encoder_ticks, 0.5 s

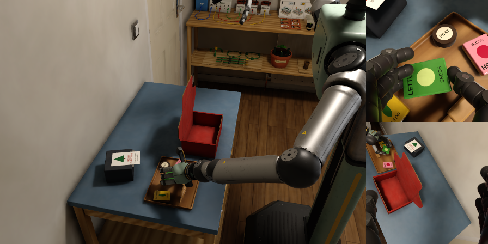R joints 146 72 -101 135 -56 16 -172, 476 -159 569, 59 55 -59, 81 -42 41, 126, tips 0 -75 145, 23 74 147, 0 74 147, -23 74 147. L joints 54 64 -93 93 -5 -3 145, 616 291 59, 64 -43 -64, -68 -70 -21, 42, tips 0 35 144, 23 -25 145, 0 -25 145, -23 -36 147. Torso joints 856. Base. Camera 363 1121 977, 19 -77 -61, -97 -23 -1
3710,2869,894,3585,1407,2232,89,126,0,-75,145,23,74,147,0,74,147,-23,74,147,2661,2780,992,3106,1988,2014,3698,42,0,35,144,23,-25,145,0,-25,145,-23,-36,147,856,0,0,2048

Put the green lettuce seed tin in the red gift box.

3709,2869,894,3584,1407,2231,89,126,0,-75,145,23,74,147,0,74,147,-23,74,147,2700,2847,1012,3274,1888,2025,3647,20,0,25,143,23,-21,145,0,-21,145,-23,-22,145,856,0,0,2048
